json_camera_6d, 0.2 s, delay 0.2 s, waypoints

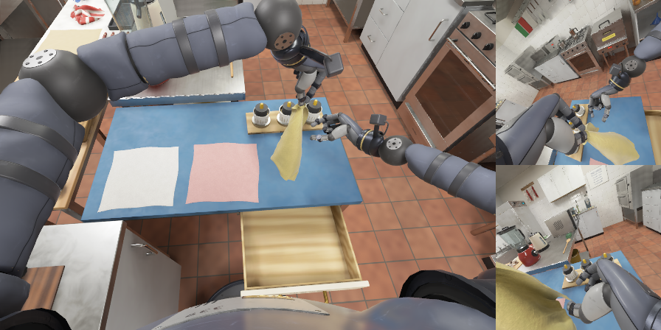R 202 -104 707, -85 13 51, 18 -84 52, 21, tips 15 22 124, 15 72 125, 6 43 74, -10 41 66, -22 39 60. L 136 -155 541, 1 53 85, -77 55 -33, 0, tips 14 -32 124, 18 -45 123, 6 -45 63, -10 -43 56, -22 -41 51. Base. Head -5 58. Camera 1610, 0 -53 -85
{"right": {"position": [0.202, -0.104, 0.707], "rotation": [-0.497, -0.532, -0.686, 0.180, -0.836, 0.519], "gripper": 0.021, "thumb": [0.015, 0.022, 0.124], "index": [0.015, 0.072, 0.125], "middle": [0.006, 0.043, 0.074], "ring": [-0.010, 0.041, 0.066], "little": [-0.022, 0.039, 0.060]}, "left": {"position": [0.136, -0.155, 0.541], "rotation": [0.637, 0.649, -0.416, -0.771, 0.547, -0.327], "gripper": 0.000, "thumb": [0.014, -0.032, 0.124], "index": [0.018, -0.045, 0.123], "middle": [0.006, -0.045, 0.063], "ring": [-0.010, -0.043, 0.056], "little": [-0.022, -0.041, 0.051]}, "base": [0.000, 0.000, 0.000], "head": [-0.088, 1.011]}

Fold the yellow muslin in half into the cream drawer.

{"right": {"position": [0.181, -0.100, 0.721], "rotation": [-0.501, -0.531, -0.683, 0.170, -0.835, 0.524], "gripper": 0.000, "thumb": [0.017, 0.042, 0.120], "index": [0.018, 0.054, 0.122], "middle": [0.006, 0.044, 0.071], "ring": [-0.010, 0.041, 0.063], "little": [-0.021, 0.039, 0.058]}, "left": {"position": [0.136, -0.155, 0.541], "rotation": [0.637, 0.649, -0.416, -0.771, 0.547, -0.327], "gripper": 0.000, "thumb": [0.018, -0.060, 0.113], "index": [0.023, -0.020, 0.109], "middle": [0.006, -0.045, 0.063], "ring": [-0.010, -0.044, 0.056], "little": [-0.021, -0.041, 0.051]}, "base": [-0.001, 0.000, 0.000], "head": [-0.080, 1.003]}
